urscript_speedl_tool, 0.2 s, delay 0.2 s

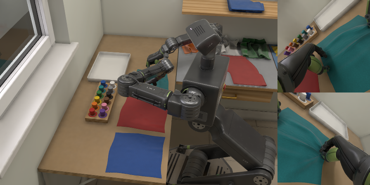R 78 1125 1649, -2 100 -2, -98 -2 20, 0, tips 16 47 121, 24 52 124, 5 54 124, -10 43 56, -22 42 51. L 43 1126 1445, 1 100 3, 98 0 -20, 36, tips 15 -19 125, 23 -62 126, 6 -77 125, -10 -40 66, -21 -39 59. Base. Camera 1141, -1 62 78, 100 1 0

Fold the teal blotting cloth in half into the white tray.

speedl(in_tool([0.000, 0.000, 0.000, 0.00, 0.00, 0.00]), a=5) # right
rq_move(255) # right
set_thumb([0.000, 0.000, 0.000]) # right
set_index([0.000, 0.000, 0.000]) # right
set_middle([0.000, 0.000, 0.000]) # right
set_ring([0.000, 0.000, 0.000]) # right
set_little([0.000, 0.000, 0.000]) # right
speedl(in_tool([0.000, 0.000, 0.000, 0.00, 0.00, 0.00]), a=5) # left
rq_move(181) # left
set_thumb([0.001, -0.019, -0.002]) # left
set_index([0.001, -0.004, -0.002]) # left
set_middle([0.000, 0.011, -0.005]) # left
set_ring([0.000, 0.000, 0.000]) # left
set_little([0.000, 0.000, 0.000]) # left
set_base([0.000, 0.000, 0.00])
